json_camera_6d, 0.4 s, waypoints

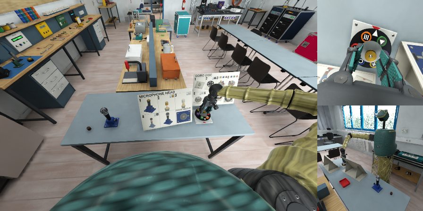R 386 44 892, 0 64 77, -100 2 -2, 47. Base. Head -10 50. Camera 1654, 0 -64 -77
{"arm": {"position": [0.386, 0.044, 0.892], "rotation": [0.029, 0.767, -0.641, -1.000, 0.020, -0.022], "gripper": 0.047}, "base": [0.000, 0.000, 0.000], "head": [-0.176, 0.873]}

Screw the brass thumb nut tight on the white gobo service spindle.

{"arm": {"position": [0.386, 0.043, 0.893], "rotation": [0.059, 0.765, -0.642, -0.998, 0.047, -0.035], "gripper": 0.008}, "base": [0.000, 0.000, 0.001], "head": [-0.175, 0.872]}
